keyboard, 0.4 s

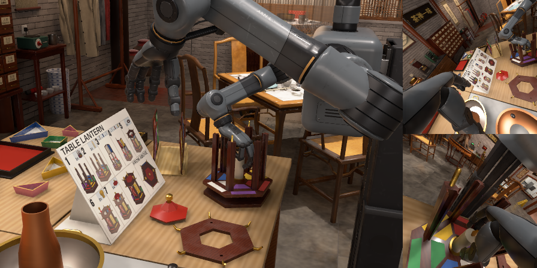R 146 591 1400, 2 100 3, 80 1 -60, 44, tips 16 17 123, 27 82 125, 6 73 123, -13 40 63. L -75 238 854, 0 100 -1, 55 -1 -84, 96, tips 17 13 122, 29 -105 124, 6 -107 124, -18 -107 121. Base. Camera 712, 1 33 94, 100 -3 0

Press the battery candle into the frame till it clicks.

R> d2 r6 w3 k1 l1 z2 index 0 -3 0 middle 0 1 0 ring 0 0 1
